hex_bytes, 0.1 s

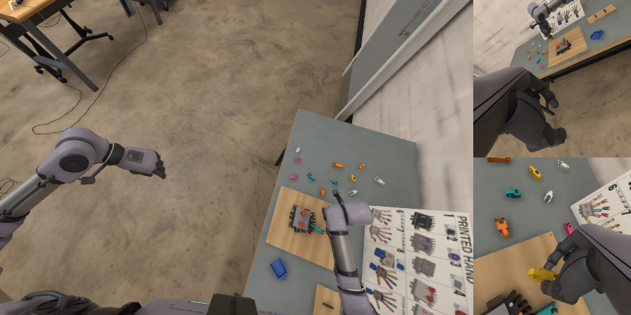R 428 759 42, -29 95 -12, 94 30 15, 5, tips 14 31 124, 21 58 125, 5 45 63, -12 43 56, -28 40 51. L -287 544 165, 0 100 0, -100 0 3, 19, tips 15 -23 124, 23 -70 125, 5 -43 74, -11 -40 66, -27 -38 59. Base. Camera 843, 0 92 39, 100 0 0

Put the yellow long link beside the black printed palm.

800800800800800800FFF8008008008008008008008008008008008007FD80C7F4800800800800800800CDC800800800800800800800800800800800800800800800830963765
